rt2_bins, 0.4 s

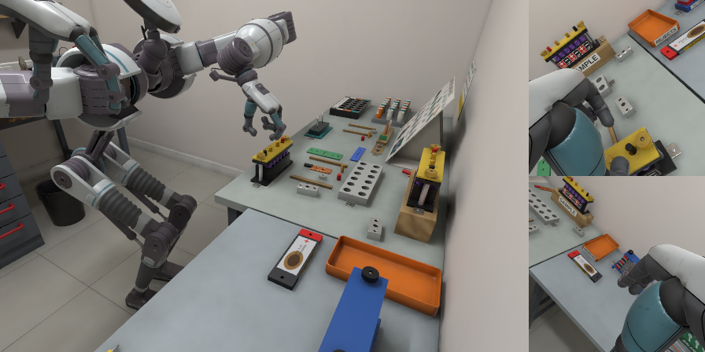R 340 -544 1161, 1 0 -100, 100 1 1, 119, tips 21 -14 152, 30 130 154, 6 130 155. L 565 -113 943, 1 1 -100, -94 35 0, 28, tips 24 -25 134, 25 -92 135, 9 -54 92. Base. Camera 733 -971 1296, -16 86 -49, 98 20 2

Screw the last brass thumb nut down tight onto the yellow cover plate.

0 128 128 128 128 128 128 0 128 128 128 128 128 128 128 128 128 127 190 162 127 129 110 189 128 128 128 128 128 128 128 128 128 128 128 128
